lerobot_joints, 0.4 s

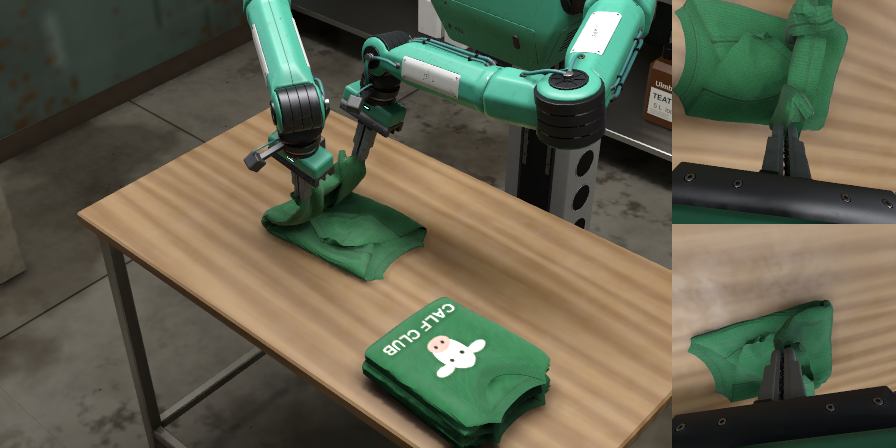R joints 96 3 -108 65 -75 92 -124, 642 6 140, -16 -22 -96, 7 -98 21, 2. L joints 89 25 -96 118 74 -74 100, 487 -7 139, 18 -19 -96, 7 -98 21, 3. Torso joints 628. Base. Camera 1566 1125 1177, -53 -59 -61, -72 69 -5
{"right_j1.pos": 96.1, "right_j2.pos": 2.7, "right_j3.pos": -108.1, "right_j4.pos": 64.7, "right_j5.pos": -75.3, "right_j6.pos": 92.0, "right_j7.pos": -123.7, "right_grip.pos": 2, "left_j1.pos": 89.1, "left_j2.pos": 25.0, "left_j3.pos": -96.5, "left_j4.pos": 117.5, "left_j5.pos": 74.1, "left_j6.pos": -73.9, "left_j7.pos": 100.3, "left_grip.pos": 3, "t1.pos": 628.0, "forward.pos": 0.0, "left.pos": 0.0, "turn_left.pos": 0.0}

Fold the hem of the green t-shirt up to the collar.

{"right_j1.pos": 96.5, "right_j2.pos": 1.3, "right_j3.pos": -108.5, "right_j4.pos": 64.4, "right_j5.pos": -75.9, "right_j6.pos": 92.5, "right_j7.pos": -122.9, "right_grip.pos": 0, "left_j1.pos": 89.0, "left_j2.pos": 26.8, "left_j3.pos": -96.4, "left_j4.pos": 119.6, "left_j5.pos": 72.3, "left_j6.pos": -73.1, "left_j7.pos": 100.9, "left_grip.pos": 1, "t1.pos": 628.5, "forward.pos": 0.0, "left.pos": 0.0, "turn_left.pos": 0.0}
